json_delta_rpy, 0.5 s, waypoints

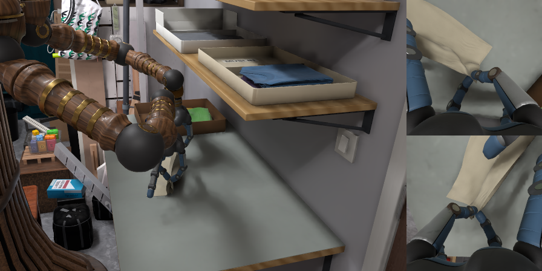R 531 -111 865, 5 -2 -100, 86 -51 5, 0, tips 0 -2 173, 146 0 157, 0 17 176, -146 0 157. L 600 132 867, 5 -2 -100, -86 51 -5, 0, tips 0 3 173, 146 0 158, 0 -17 175, -145 0 159. Camera 379 -1275 1552, 21 89 -41, 98 -22 3

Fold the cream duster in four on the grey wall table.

{"right": {"position": {"x": 38.5, "y": -10.6, "z": -30.4}, "rotation": {"roll": 1.0, "pitch": 2.6, "yaw": 0.1}, "thumb": {"thumb_x": 0.0, "thumb_y": 12.6, "thumb_z": -9.3}, "index": {"index_x": 0.5, "index_y": 0.0, "index_z": 0.0}, "middle": {"middle_x": -0.2, "middle_y": -13.1, "middle_z": -7.1}, "ring": {"ring_x": -0.1, "ring_y": 0.0, "ring_z": -0.1}}, "left": {"position": {"x": 37.7, "y": -10.3, "z": -29.7}, "rotation": {"roll": 0.7, "pitch": 2.8, "yaw": 0.0}, "thumb": {"thumb_x": 0.0, "thumb_y": -12.5, "thumb_z": -9.2}, "index": {"index_x": 0.8, "index_y": 0.0, "index_z": -0.3}, "middle": {"middle_x": 0.1, "middle_y": 12.3, "middle_z": -6.2}, "ring": {"ring_x": -2.2, "ring_y": 0.0, "ring_z": -1.5}}}
